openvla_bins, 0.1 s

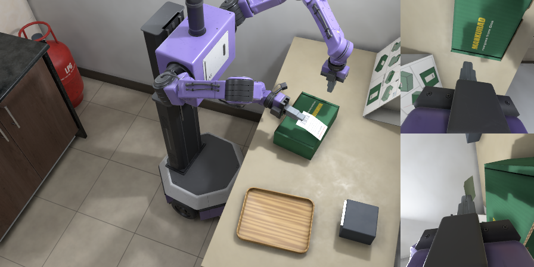R 397 -62 1644, 80 51 -30, -4 55 83, 0. L 537 -187 1716, 8 61 79, -83 -39 39, 0. Base. Camera 2251, -7 -60 -79

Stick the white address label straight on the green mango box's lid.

127 123 139 128 129 129 0 128 128 128 128 128 128 1 128 128 128
